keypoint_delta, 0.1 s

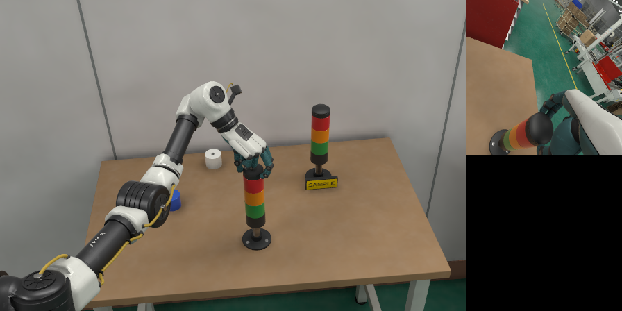R -7 939 1145, 0 100 0, 87 0 -49, 48, tips 3 17 123, 23 81 125, 6 79 125, -10 42 56, -22 41 51. Base. Camera 2021, -4 61 79, 100 6 0

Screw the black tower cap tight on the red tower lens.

R498492497481499519529499498t507479500i500517500m500519500r500499504l500499501 B500500500
